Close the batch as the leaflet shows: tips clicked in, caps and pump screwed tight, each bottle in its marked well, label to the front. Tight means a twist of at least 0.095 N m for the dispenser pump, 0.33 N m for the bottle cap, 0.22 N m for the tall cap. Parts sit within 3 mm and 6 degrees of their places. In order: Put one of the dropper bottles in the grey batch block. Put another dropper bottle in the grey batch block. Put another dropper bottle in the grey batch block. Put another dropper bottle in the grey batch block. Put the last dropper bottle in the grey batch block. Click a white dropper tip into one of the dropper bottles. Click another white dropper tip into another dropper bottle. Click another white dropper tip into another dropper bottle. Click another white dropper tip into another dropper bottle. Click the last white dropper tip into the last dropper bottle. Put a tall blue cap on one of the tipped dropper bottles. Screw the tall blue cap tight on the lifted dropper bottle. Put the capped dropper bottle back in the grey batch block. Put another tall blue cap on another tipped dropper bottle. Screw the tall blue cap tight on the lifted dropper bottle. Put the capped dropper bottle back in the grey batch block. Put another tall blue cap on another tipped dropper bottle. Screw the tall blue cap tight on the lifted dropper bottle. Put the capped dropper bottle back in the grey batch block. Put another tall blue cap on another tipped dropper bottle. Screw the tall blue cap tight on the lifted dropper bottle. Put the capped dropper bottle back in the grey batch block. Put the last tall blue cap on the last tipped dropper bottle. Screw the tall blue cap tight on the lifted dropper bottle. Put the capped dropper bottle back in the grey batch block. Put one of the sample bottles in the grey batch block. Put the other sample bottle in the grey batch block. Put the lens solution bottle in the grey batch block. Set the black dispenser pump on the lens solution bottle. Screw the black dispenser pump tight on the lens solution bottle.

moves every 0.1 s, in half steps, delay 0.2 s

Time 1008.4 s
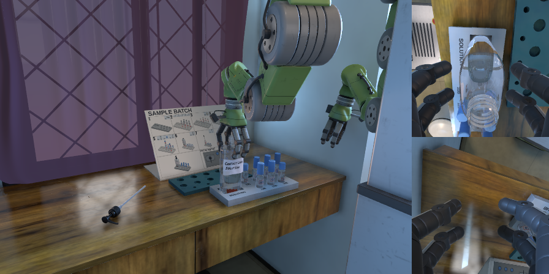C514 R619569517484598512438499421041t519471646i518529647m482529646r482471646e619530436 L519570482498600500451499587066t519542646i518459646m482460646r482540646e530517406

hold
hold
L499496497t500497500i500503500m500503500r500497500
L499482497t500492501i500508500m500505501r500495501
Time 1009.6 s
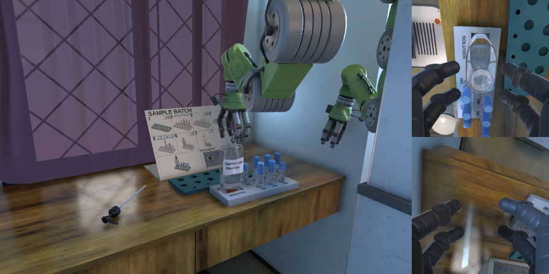C514 R619569517484598512438499421041t519471646i518529647m482529646r482471646e619530436 L519555482498600501451499587042t519529646i518472646m482471646r482529646e530511407

L420528463498480499500r500505501
L406548456501478498500
L399552455502476501500
L399552455500476500500
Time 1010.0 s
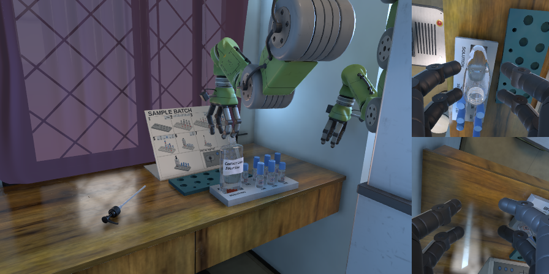C514 R619570517484598512438499421041t519471646i518529647m482529646r482471646e619530436 L508554477499600500442500581045t519531647i518470646m482470647r482530646e528510405

L399552455499476502500
L399554455501476503500
L399554455501476503500
L399552455501476503500
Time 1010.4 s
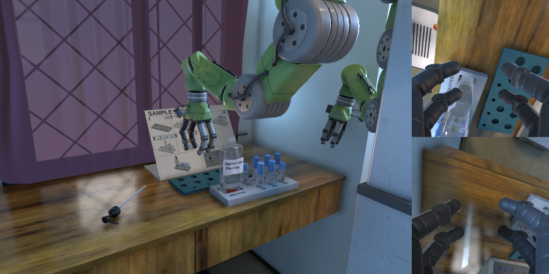C514 R619569517484598512438499421041t519471646i518529647m482529646r482471646e619530436 L487565468500600500429500570046t519531647i518469646m482469647r482531647e525515403

L399552455501476503500
L399552455501476503500
L399552455499476502500
L398552456501476503500
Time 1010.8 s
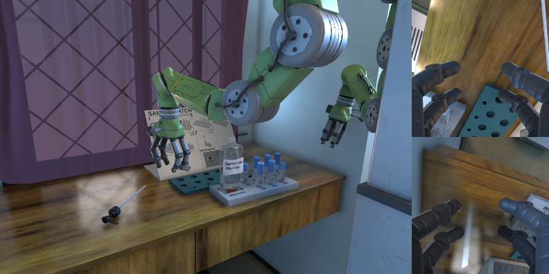C514 R619569517484598512438499421041t519471646i518529647m482529646r482471646e619530436 L466576459501600500417500556046t519531647i518469646m482469647r482531647e520518404

L398552456501478503500
L399552455501478503500
L403550457500476504500
L417542464500480504500
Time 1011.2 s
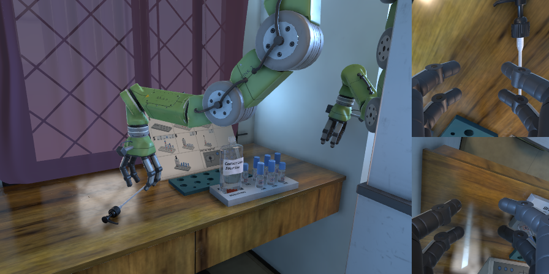C514 R619569517484598512438499421041t519471646i518529647m482529646r482471646e619530436 L445588449501600500409501542046t519531647i518469646m482469647r482531647e508518407

L437530473501486503500
L466514484501492503500
hold
hold
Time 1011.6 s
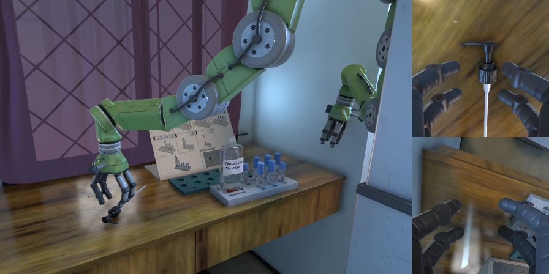C514 R619569517484598512438499421041t519471646i518529647m482529646r482471646e619530436 L428597442501600500404501528046t519531647i518469646m482469647r482531647e494515409

L502496501499500502500
hold
hold
hold
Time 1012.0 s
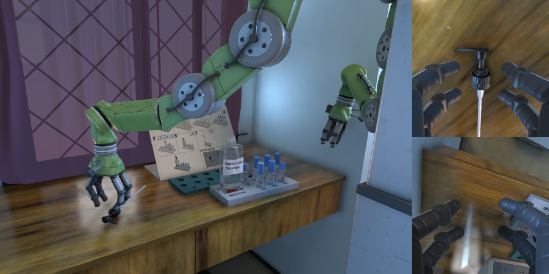C514 R619569517484598512438499421041t519471646i518529647m482529646r482471646e619530436 L426597441500600500404500527046t519531647i518469646m482469647r482531647e493515409

hold
L503500499
L504500502
hold
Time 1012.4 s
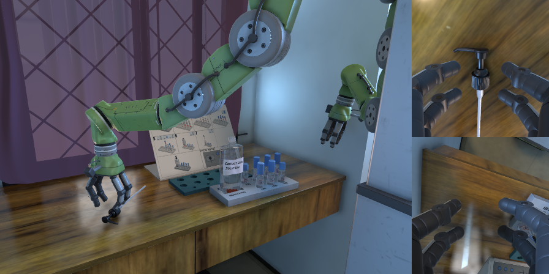C514 R619569517484598512438499421041t519471646i518529647m482529646r482471646e619530436 L426597441500600500404500527046t519531647i518469646m482469647r482531647e493514409

hold
hold
L501516498
L499536497
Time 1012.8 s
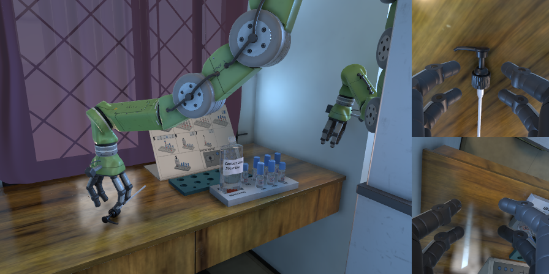C514 R619569517484598512438499421041t519471646i518529647m482529646r482471646e619530436 L426598441500600500404500527046t519531647i518469646m482469647r482531647e493514409

L501544498
L501538498t500497500i500502500m500503500r500497500
L503522499t500491500i500508500m500509500r500491500
Lt500487500i500512500m500512500r500488500
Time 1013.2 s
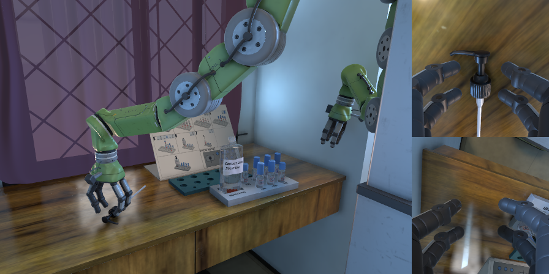C514 R619569517484598512438499421041t519471646i518529647m482529646r482471646e619530436 L426604441501600500404501527046t519531647i518469646m482469647r482531647e491514410

Lt500487500i500512500m500512500r500488500
L501498498t500494500i500511500m500505500r500495500
Lt500495500i500505500m500500499r500500499
Lt500499500i500501500m500503499r500497499
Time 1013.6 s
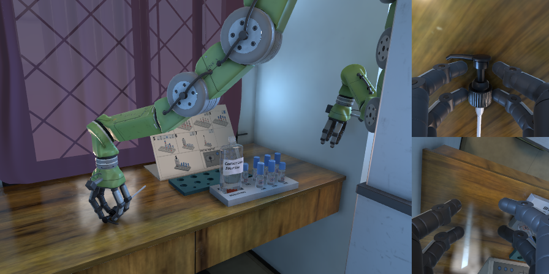C514 R619569517484598512438499421041t519471646i518529647m482529646r482471646e619530436 L426607441500600500404500527024t519519647i518479647m482479647r482521647e490514410

Lt500494498i500505498m500510497r500490497
Lt500489495i500514494m500520493r500481493
L503498499t500484492i500522489m500528488r500473488
L503494499r500473488
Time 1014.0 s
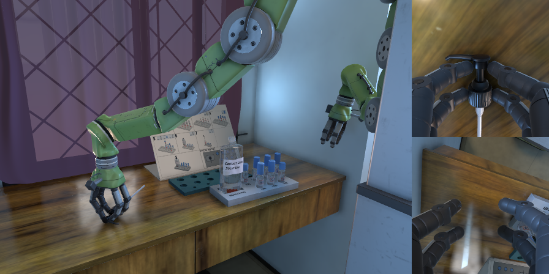C514 R619569517484598512438499421041t519471646i518529647m482529646r482471646e619530436 L426607441500600500404500527015t519515647i518484646m482479647r482521647e490514411

L503474499t500489495i500516493m500524491r500477491
L503456504501498503500t500492496i500512495m500520492r500481493
L508466518506484510500t500491497i500513495m500521492r500479493
L518488535513468518500t500489495i500516493m500524490r500477491
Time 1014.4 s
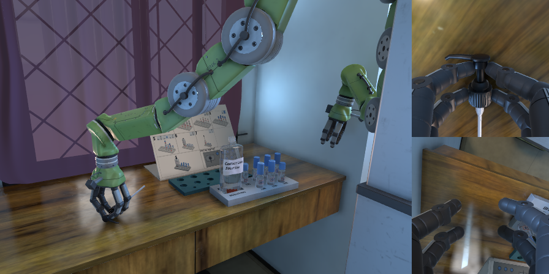C514 R619569517484598512438499421041t519471646i518529647m482529646r482471646e619530436 L426605441500600500404500527010t518512645i518486645m482480647r482519646e491514410

L531496548520452527500t500487494i500518492m500526489r500474489
L539486558527440530500t500489495i500515493m500524490r500477490
L550470554534436530500t500487494i500518492m500526489r500474489
L556454548538436527500i500519491m500527488r500473488
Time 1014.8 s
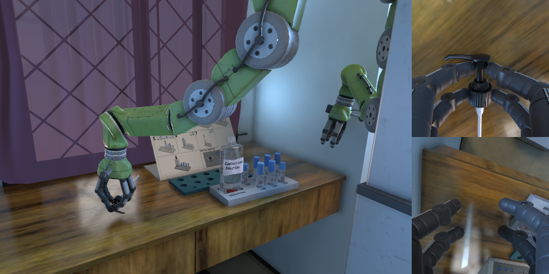C514 R619569517484598512438499421041t519471646i518529647m482529646r482471646e619530436 L428601448487599506401487506010t518512645i518486645m482480647r482520647e502519408

L564442546545438518500
L568436551552440505500i500519492
L571440554556444489500e553508461
L572448557555450478500
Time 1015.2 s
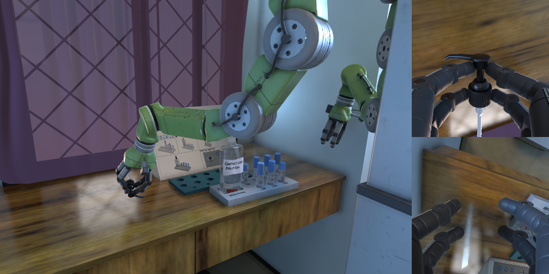C514 R619569517484598512438499421041t519471646i518529647m482529646r482471646e619530436 L439592459463591520413474457010t518512645i518487645m482480647r482519646e521524399

L572454560557456467500
L572456560557460458500
L573456558553464452500
L574454556551468448500
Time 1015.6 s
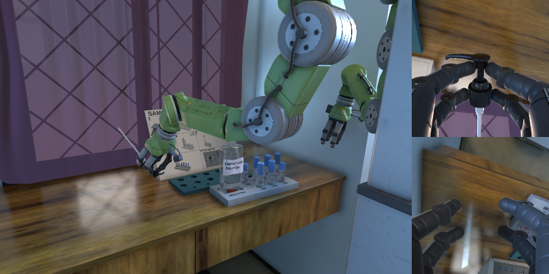C514 R619569517484598512438499421041t519471646i518529647m482529646r482471646e619530437 L454580472463584540436508424010t518512645i518487645m482480647r482519646e531524392

L573452553548470444500
L573450551547472439500
L570444547544476435500
L568440543541480433500
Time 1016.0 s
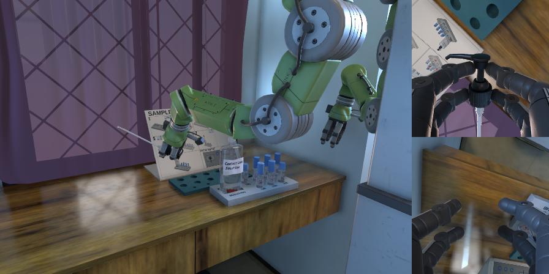C514 R619569517484598512438499421041t519471646i518529647m482529646r482471646e619530437 L469571485479576562467554423010t518512645i518487645m482480647r482519646e534523389

L566434538540482431500
L566430533536484429500
L563422527533490427500
L561418522531494426500
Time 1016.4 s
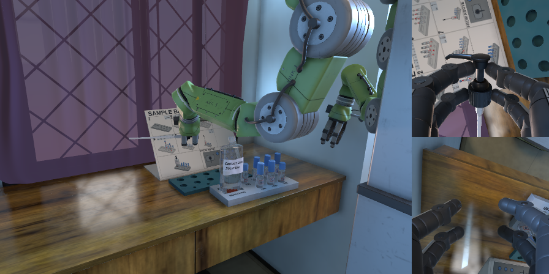C514 R619569517484598512438499421041t519471646i518529647m482529646r482471646e619530437 L484558495499560580512580441010t518512645i518487645m482480647r482519646e536522387

L555414516528498424500
L554410509526502423500i499518492m499528487
L552404501524508422500
L550400491520514422500
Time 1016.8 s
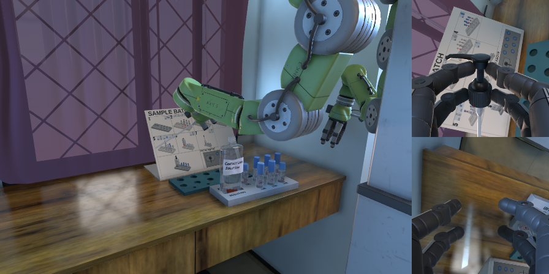C514 R619569517484598512438499421041t519471646i518529647m482529646r482471646e619530437 L497541500518537591556572460010t518512645i518487645m482480647r482519646e537521386

L547396480513522425500
L548396467507532429500
L546400448497544439500
L543410432486552454500
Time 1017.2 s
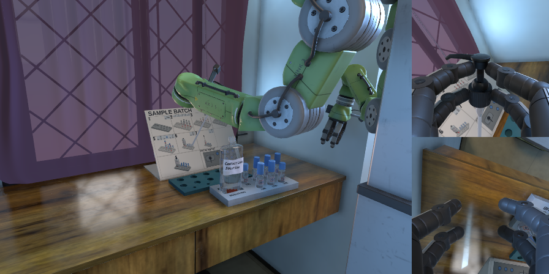C514 R619569517484598512438499421041t519471646i518529647m482529646r482471646e619530437 L508520499538509592584538462010t518512645i518487645m482481646r482519646e537519386

L534436429476550478500
L520464438472540496500e469488529
L507484463480524503500
L500494484
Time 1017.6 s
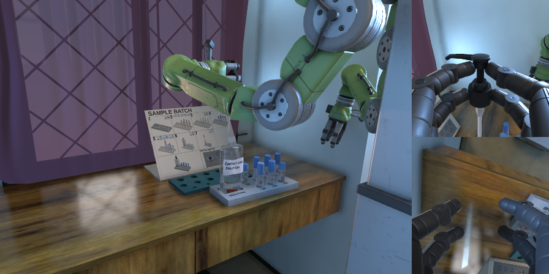C514 R619569517484598512438499421041t519471646i518529647m482529646r482471646e619530437 L518502487566500576575505435010t518512645i518487645m482481646r482520646e534516389

Lt501490496i499514494m499524490r499476490
Lt501493498i499510496m499520492r499480492
Li499510496m499521491r499479491
Li499510496m499521491r499479491
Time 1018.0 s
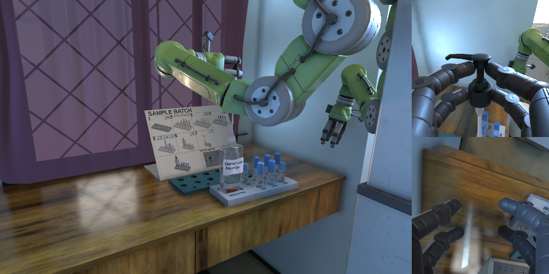C514 R619569517484598512438499421041t519471646i518529647m482529646r482471646e619531437 L519500482573507568568500427010t518512645i518487645m482481646r482520646e531515392

Lt500492497i499511496m499521492r499479492
L502500496
hold
hold
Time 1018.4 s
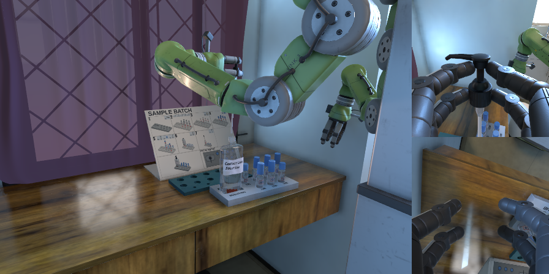C514 R619569517484598512438499421041t519471646i518529647m482529646r482471646e619530437 L519500482573507568568500427011t519513646i518486645m482480646r482520646e531515392

hold
L497514496507500495500
L497532496513500493500
L497544496510500494500
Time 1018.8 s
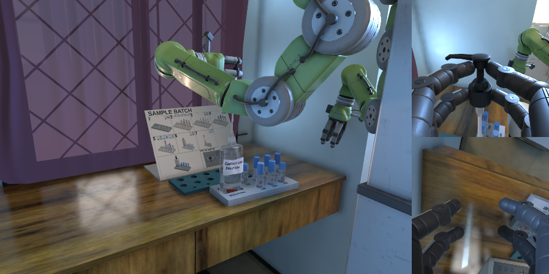C514 R619569517484598512438499421041t519471646i518529647m482529646r482471646e619530437 L519501482573507568568500427011t518513646i518486645m482480646r482520646e531515392

L499548497
L502564496
L502582496
L501594498
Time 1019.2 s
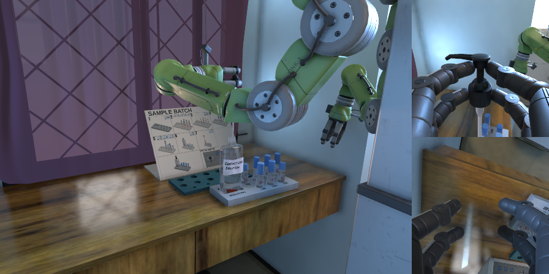C514 R619569517484598512438499421041t519471646i518529647m482529646r482471646e619530437 L518509481573500568568502427011t518513646i518486645m482480646r482520646e532517391

L501598498
L501600498t500491496i499513495m499524490r499477490
L499598497t500489495i499515494m499526489r499474489
L499582497t500487494i499518492m499528487r499472487
